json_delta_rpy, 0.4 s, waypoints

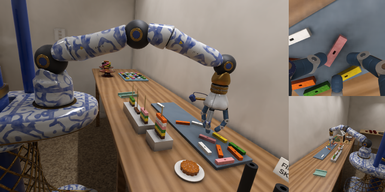R 642 -249 70, -1 0 -100, 84 54 -1, 33, tips 0 -25 147, 21 12 147, -21 13 146. Base. Camera 168 -730 383, 34 89 -31, 94 -33 7

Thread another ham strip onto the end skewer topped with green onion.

{"arm": {"position": {"x": 1.0, "y": 1.0, "z": -40.8}, "rotation": {"roll": 0.0, "pitch": 0.0, "yaw": 0.5}, "thumb": {"thumb_x": 0.0, "thumb_y": -0.1, "thumb_z": 0.0}, "index": {"index_x": 0.2, "index_y": 0.2, "index_z": 0.1}, "middle": {"middle_x": -0.1, "middle_y": 0.1, "middle_z": 0.0}}, "base": {"forward": 0.1, "left": -0.1, "turn_left": 0.0}}
